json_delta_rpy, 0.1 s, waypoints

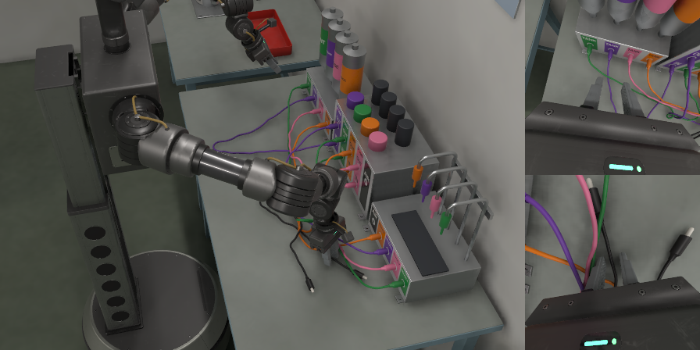R 538 -369 17, 12 -16 -98, -79 -62 0, 25. L 538 299 220, 57 0 -82, 0 -100 0, 34. Base. Camera 111 -1380 1420, 16 69 -70, 97 -23 -1

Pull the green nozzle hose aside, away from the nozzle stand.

{"right": {"position": {"x": 0.2, "y": 0.3, "z": 0.9}, "rotation": {"roll": 0.1, "pitch": -0.1, "yaw": -0.2}, "grip": 0.20}, "left": {"position": {"x": 0.5, "y": -0.9, "z": 0.0}, "rotation": {"roll": 0.0, "pitch": -0.4, "yaw": -0.4}}}
